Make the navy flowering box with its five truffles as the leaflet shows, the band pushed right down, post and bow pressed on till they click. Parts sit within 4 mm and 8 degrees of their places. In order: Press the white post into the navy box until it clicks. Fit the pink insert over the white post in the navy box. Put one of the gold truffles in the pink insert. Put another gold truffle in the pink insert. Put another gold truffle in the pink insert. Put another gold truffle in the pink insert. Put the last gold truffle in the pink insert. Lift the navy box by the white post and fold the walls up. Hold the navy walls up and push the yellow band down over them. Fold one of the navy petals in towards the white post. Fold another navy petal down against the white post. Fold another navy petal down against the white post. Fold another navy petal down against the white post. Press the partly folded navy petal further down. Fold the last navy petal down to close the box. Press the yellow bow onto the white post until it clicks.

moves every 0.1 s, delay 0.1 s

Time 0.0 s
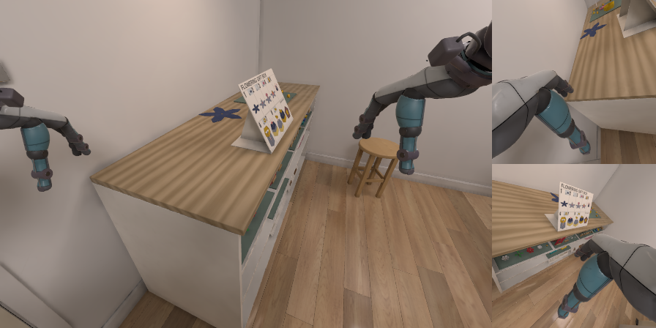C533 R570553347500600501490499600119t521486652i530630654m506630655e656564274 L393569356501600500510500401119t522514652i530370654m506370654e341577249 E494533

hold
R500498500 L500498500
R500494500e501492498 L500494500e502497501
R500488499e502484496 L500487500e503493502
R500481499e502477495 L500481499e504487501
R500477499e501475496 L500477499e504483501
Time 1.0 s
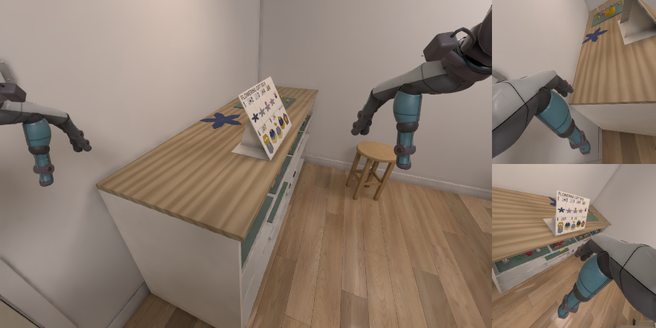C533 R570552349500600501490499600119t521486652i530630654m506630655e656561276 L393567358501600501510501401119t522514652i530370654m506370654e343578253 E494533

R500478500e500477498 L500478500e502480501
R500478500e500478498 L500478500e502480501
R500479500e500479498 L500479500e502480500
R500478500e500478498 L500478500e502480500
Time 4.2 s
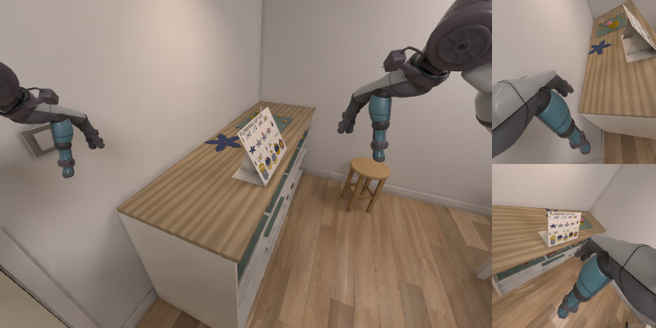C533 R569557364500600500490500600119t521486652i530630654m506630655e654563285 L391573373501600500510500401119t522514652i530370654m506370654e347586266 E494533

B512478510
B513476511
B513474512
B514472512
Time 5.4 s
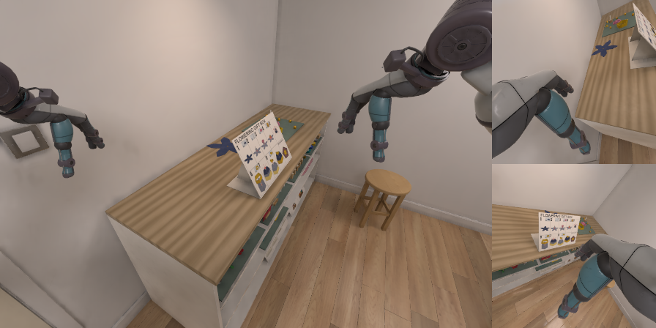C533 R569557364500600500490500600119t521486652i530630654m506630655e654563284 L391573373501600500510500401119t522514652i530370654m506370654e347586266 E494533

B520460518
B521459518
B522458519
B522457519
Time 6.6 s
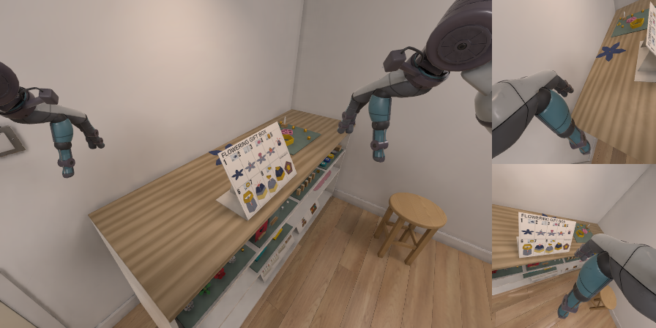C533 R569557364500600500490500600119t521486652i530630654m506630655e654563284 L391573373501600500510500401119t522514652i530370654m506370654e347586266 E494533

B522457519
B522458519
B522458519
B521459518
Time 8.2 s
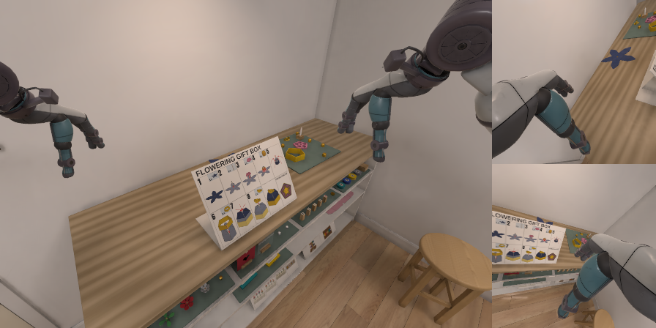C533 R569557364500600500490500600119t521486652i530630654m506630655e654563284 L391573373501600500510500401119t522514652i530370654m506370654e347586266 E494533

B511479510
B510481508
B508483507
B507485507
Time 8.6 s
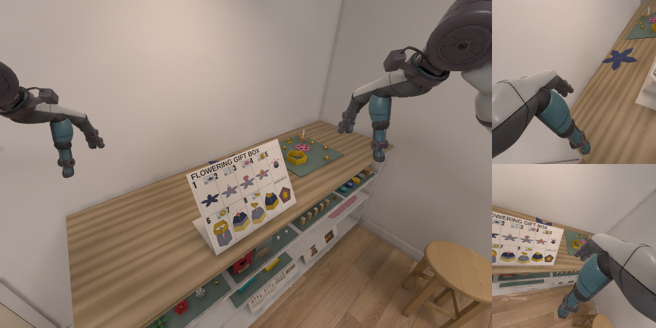C533 R569557364500600500490500600119t521486652i530630654m506630655e654563285 L391573373501600500510500401119t522514652i530370654m506370654e348586266 E494533

B506487506
B505489505
B504492504
B503494503
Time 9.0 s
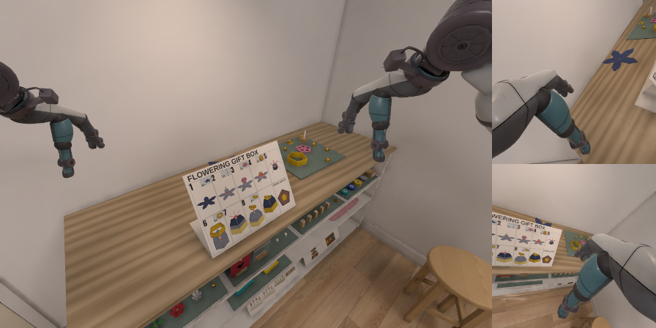C533 R569557364500600500490500600119t521486652i530630654m506630655e654563284 L391573373501600500510500401119t522514652i530370654m506370654e347586266 E494533

B502496501
hold
B501499501
B502497502
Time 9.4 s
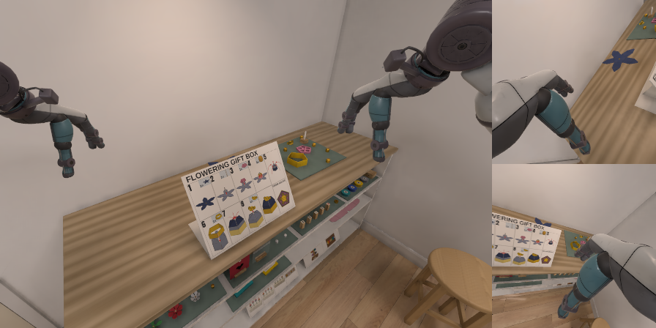C533 R569557364500600500490500600119t521486652i530630654m506630655e654563284 L391573373501600500510500401119t522514652i530370654m506370654e347586266 E494533

B503494503
B504492503
B505490504
B506487506
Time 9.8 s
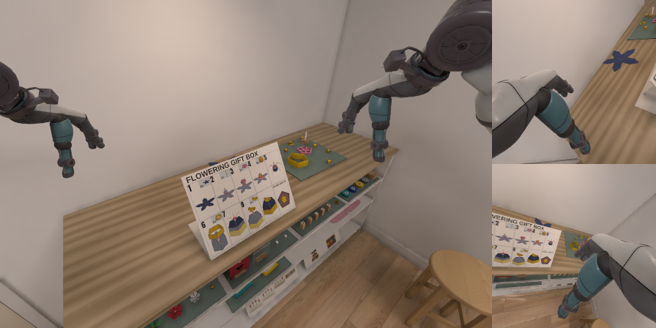C533 R569557364500600500490500600119t521486652i530630654m506630655e654563285 L391573373501600500510500401119t522514652i530370654m506370654e347586266 E494533

B507485507
B508483508
B510481508
B511479510
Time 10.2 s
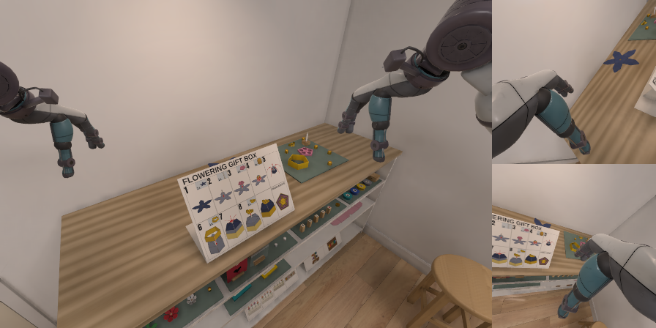C533 R569557364500600500490500600119t521486652i530630654m506630655e654563285 L391573373501600500510500401119t522514652i530370654m506370654e347586266 E494533

B512477511
B512475511
B513473512
B514472513
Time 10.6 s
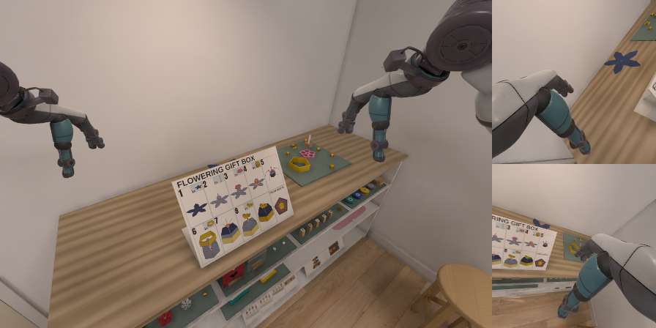C533 R569557364500600500490500600119t521486652i530630654m506630655e654563284 L391573373501600500510500401119t522514652i530370654m506370654e347586266 E494533

B515470514
B516468514
B517466515
B518465516
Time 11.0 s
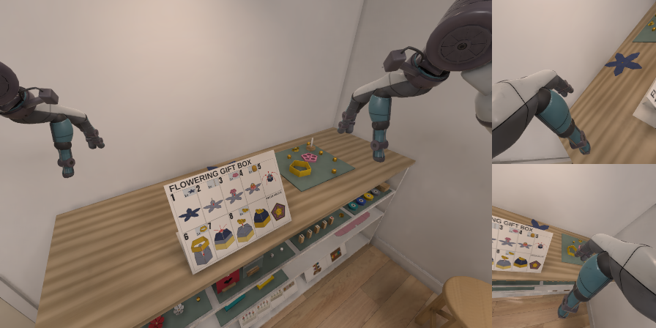C533 R569557364500600500490500600119t521486652i530630654m506630655e654563285 L391573373501600500510500401119t522514652i530370654m506370654e347586266 E494533

B518464517
L500500500 B519463517
B519461518
B520460518
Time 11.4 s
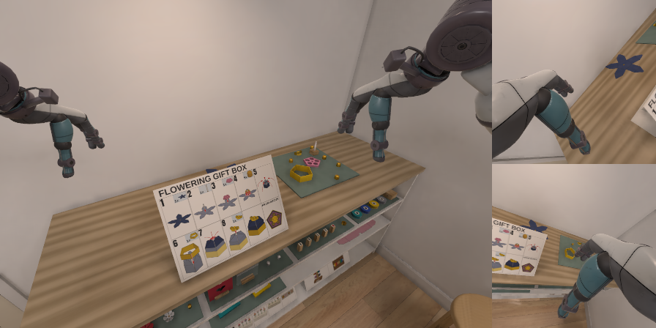C533 R569557364500600500490500600119t521486652i530630654m506630655e654563284 L391573373501600500510500401119t522514652i530370654m506370654e347586266 E494533

B521459519
B521459519
B521458519
B522458519
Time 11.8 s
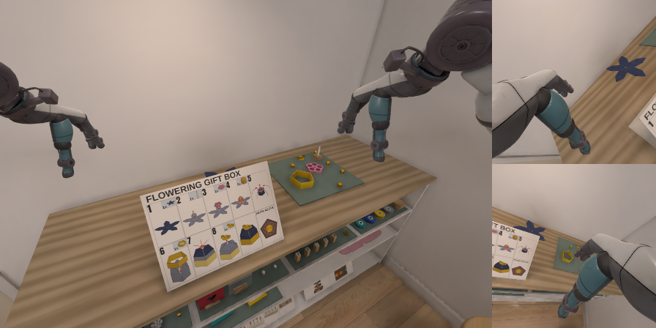C533 R569557364500600500490500600119t521486652i530630654m506630655e655563287 L391573373501600500510500401119t522514652i530370654m506370654e349586266 E494533

B522457520
B522457520
B522456520
B522456520
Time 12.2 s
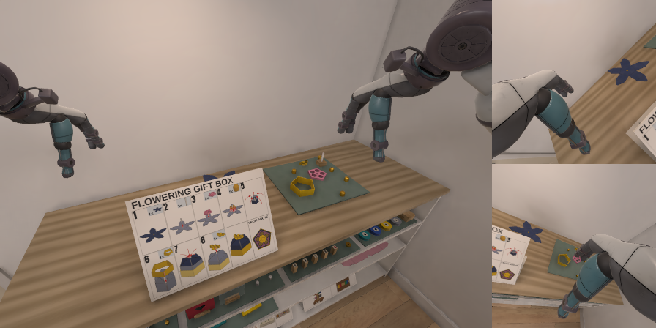C533 R569557364500600500490500600119t521486652i530630654m506630655e654563284 L391573373501600500510500401119t522514652i530370654m506370654e347586266 E494533

B522456520
B522457520
B522457520
B522457520
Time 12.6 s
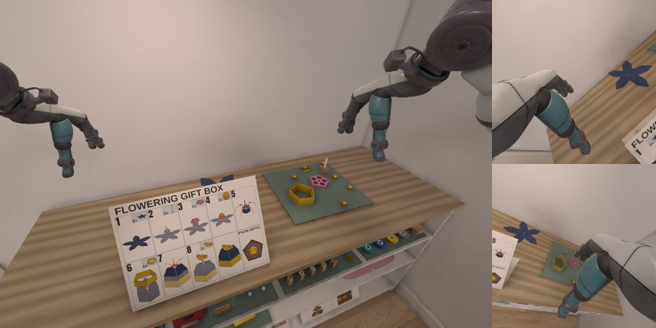C533 R569557364500600500490500600119t521486652i530630654m506630655e654563284 L391573373501600500510500401119t522514652i530370654m506370654e347586266 E494533

B522457520
B521458519
B521459519
B520460518
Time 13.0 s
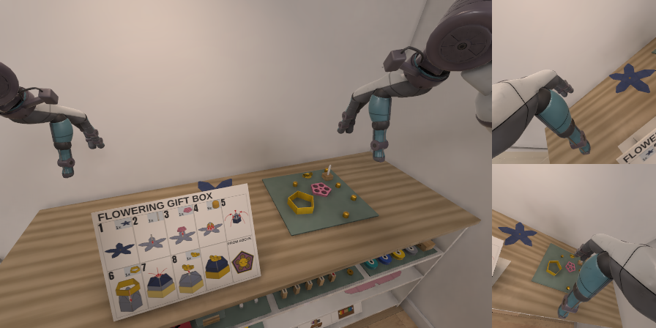C533 R569557364500600500490500600119t521486652i530630654m506630655e654563284 L391573373501600500510500401119t522514652i530370654m506370654e347586266 E494533

B520461518
B519462517
B519463517
B518464516
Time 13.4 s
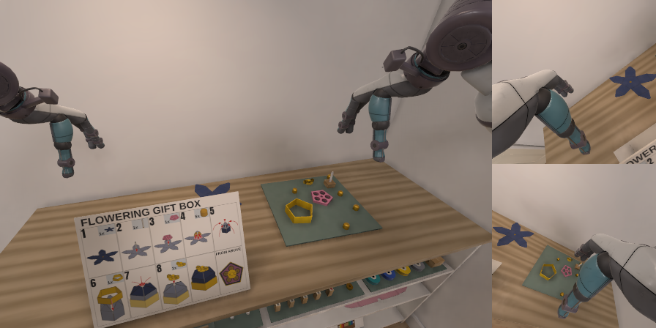C533 R569557364500600500490500600119t521486652i530630654m506630655e654563284 L391573373501600500510500401119t522514652i530370654m506370654e347586266 E494533

B517466516
B516468515
B516469514
B515470513
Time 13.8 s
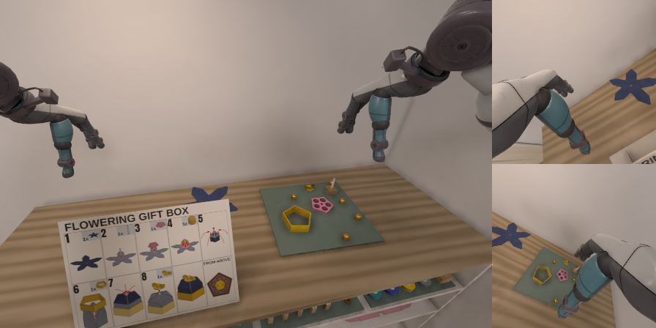C533 R568557364500600500490500600119t521486652i530630654m506630655e654563284 L391573373501600500510500401119t522514652i530370654m506370654e347586266 E494533

B514472513
B513474512
B512476511
B511478510
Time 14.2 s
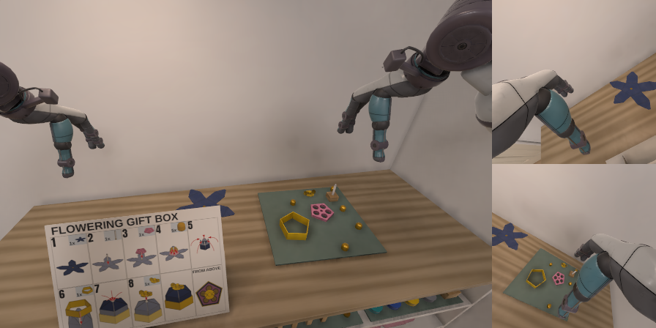C533 R568557364500600500490500600119t521486652i530630654m506630655e654563284 L391573373501600500510500401119t522514652i530370654m506370654e347586266 E494533

B510480509
B509482508
B507484507
B506487506
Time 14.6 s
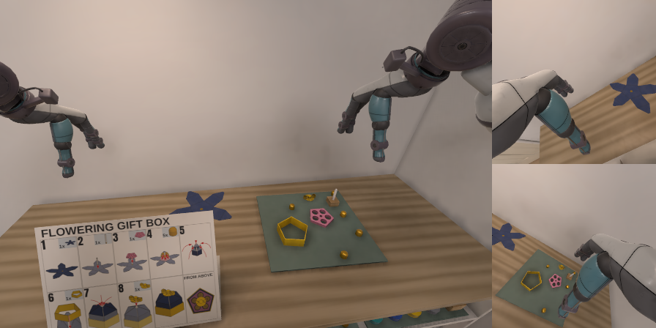C533 R569557364500600500490500600119t521486652i530630654m506630655e654563284 L391573373501600500510500401119t522514652i530370654m506370654e347586266 E494533

B505489505
B505491504
B504493504
B502496502
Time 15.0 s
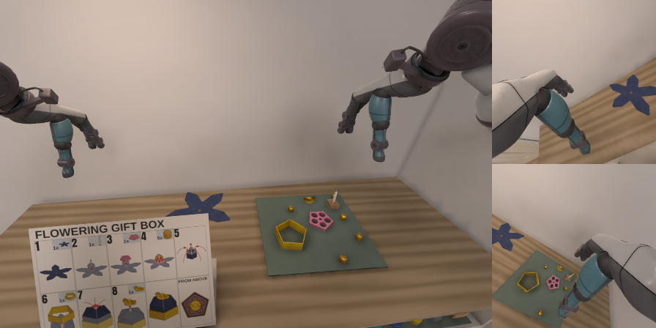C533 R569557364500600500490500600119t521486652i530630654m506630655e654563284 L391573373501600500510500401119t522514652i530370654m506370654e347586266 E494533

hold
hold
hold
hold
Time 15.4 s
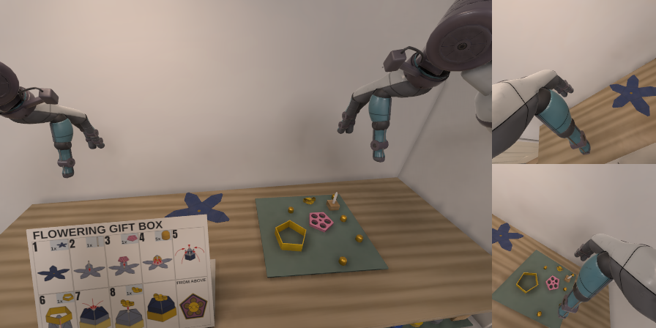C533 R569557364500600500490500600119t521486652i530630654m506630655e654563284 L391573373501600500510500401119t522514652i530370654m506370654e347586266 E494533

hold
hold
hold
hold
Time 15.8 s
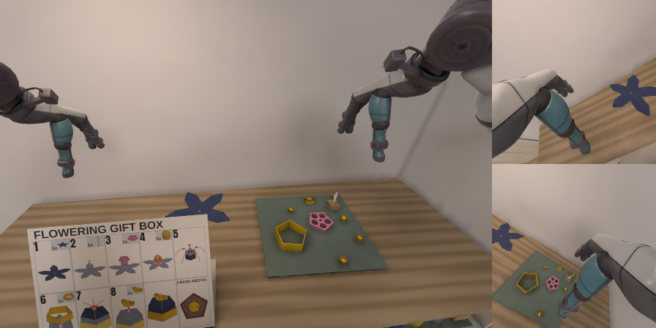C533 R569557364500600500490500600119t521486652i530630654m506630655e654563284 L391573373501600500510500401119t522514652i530370654m506370654e347586266 E494533

hold
hold
Ri498500500m500484500
Ri495500500m500452488
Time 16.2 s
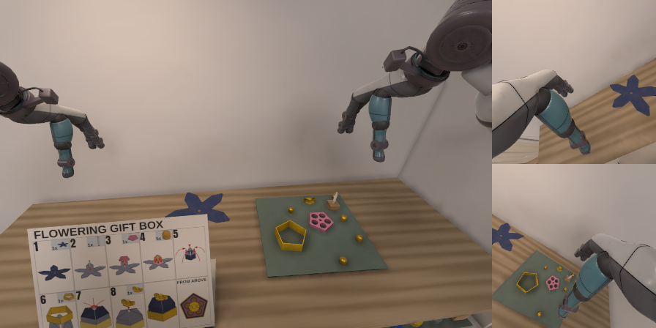C533 R569557364500600500490500600119t521486652i530630654m506630655e654563284 L391573373501600500510500401119t522514652i530370654m506370654e347586266 E494533

Ri493500499m502431459
Ri494500499m503444442
Rm503473453
hold
